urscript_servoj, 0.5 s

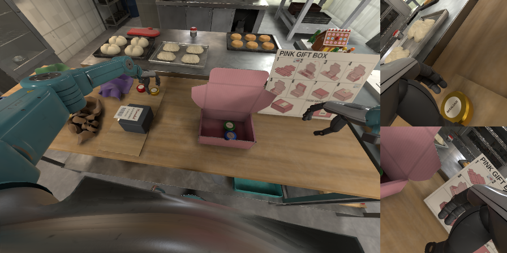R joints 74 87 -75 120 73 -44 19, 453 -359 173, 8 3 -100, 94 34 9, 44, tips 15 17 124, 21 76 125, 4 76 125. L joints 77 36 -87 42 99 -37 -20, 672 340 47, 3 -1 -100, -95 32 -3, 68, tips 15 -5 124, 21 -87 125, 4 -88 126. Torso joints 347. Base. Camera 124 14 541, 54 11 -83, 19 -98 0
servoj([1.2899, 1.5235, -1.3174, 2.0949, 1.2739, -0.7653, 0.3294]) # right
rq_move(139) # right
set_thumb([0.015, 0.017, 0.124]) # right
set_index([0.021, 0.076, 0.125]) # right
set_middle([0.004, 0.076, 0.125]) # right
servoj([1.3519, 0.6247, -1.5196, 0.7387, 1.7238, -0.6390, -0.3485]) # left
rq_move(75) # left
set_thumb([0.015, -0.005, 0.124]) # left
set_index([0.021, -0.087, 0.125]) # left
set_middle([0.004, -0.088, 0.126]) # left
set_torso([0.347])
set_base([0.000, 0.000, 0.0000])

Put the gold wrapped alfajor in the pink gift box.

rq_move(138) # right
set_thumb([0.015, 0.018, 0.124]) # right
servoj([1.3073, 0.5826, -1.4846, 0.6602, 1.7492, -0.6214, -0.4209]) # left
rq_move(125) # left
set_thumb([0.015, -0.014, 0.124]) # left
set_index([0.021, -0.077, 0.125]) # left
set_middle([0.004, -0.077, 0.126]) # left
set_base([0.000, 0.000, 0.0001])
